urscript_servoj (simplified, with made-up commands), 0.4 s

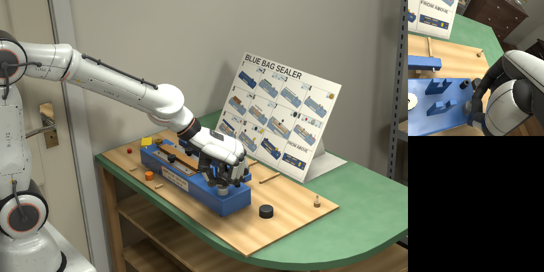R joints 10 -2 126 -48 30 52, 566 -133 87, 2 -1 -100, 79 -61 3, 0, tips 24 59 153, 27 73 155, 10 63 89, -15 61 80, -31 59 72. Torso joints 457. Base. Camera -321 -1293 960, 52 73 -44, 80 -60 -5
servoj([0.1713, -0.0411, 2.2073, -0.8375, 0.5316, 0.9083])
rq_move(255)
set_thumb([0.024, 0.059, 0.153])
set_index([0.027, 0.073, 0.155])
set_middle([0.010, 0.063, 0.089])
set_ring([-0.015, 0.061, 0.080])
set_little([-0.031, 0.059, 0.072])
set_torso([0.457])
set_base([0.000, 0.000, 0.0000])

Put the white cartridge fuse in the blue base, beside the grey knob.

servoj([0.1699, -0.0534, 2.1954, -0.8162, 0.5555, 0.8699])
set_thumb([0.028, 0.081, 0.140])
set_index([0.032, 0.050, 0.141])
set_middle([0.010, 0.064, 0.089])
set_ring([-0.015, 0.061, 0.079])
set_little([-0.030, 0.059, 0.072])
